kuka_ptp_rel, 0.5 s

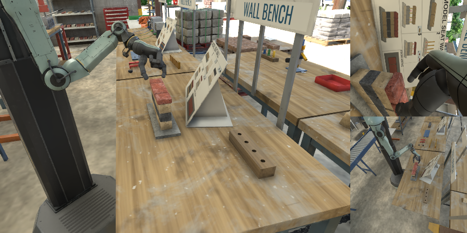R joints -77 0 121 -51 -90 -10, 360 348 1033, 60 -44 -67, 58 81 -1, 37, tips 20 17 149, 20 93 150, 8 54 76, -13 51 68. Torso joints 752. Base. Camera 1064 -307 1359, -59 65 -49, 75 66 -4

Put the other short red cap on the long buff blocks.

PTP_REL {A1 -6.22, A2 -0.60, A3 13.87, A4 -4.97, A5 -12.33, A6 -7.94}
GRIP(46.0)
SET_thumb({thumb_x 0.1, thumb_y -2.9, thumb_z 0.0})
SET_index({index_x 0.2, index_y 4.1, index_z 0.0})
SET_middle({middle_x 0.0, middle_y -0.3, middle_z 11.3})
SET_ring({ring_x 0.0, ring_y -2.4, ring_z 10.4})
